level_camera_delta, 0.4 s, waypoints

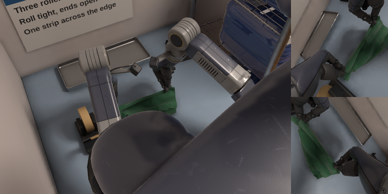R 50 735 629, 23 94 -25, -65 34 68, 0, tips 14 50 122, 24 46 124, 4 51 127, -10 43 56, -22 42 51. L -131 735 554, -1 94 -34, 0 -34 -94, 0, tips 15 -37 126, 24 -48 125, 7 -49 127, -10 -43 56, -22 -42 51. Base. Camera 1643, -3 78 62, 100 3 0

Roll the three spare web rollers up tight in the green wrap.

R507489478510506508500t503516493i496492497m502489493r500500500l500500500 L507489477512494500500t503469488i497509496m497513493r500500500l500500500 B500500500
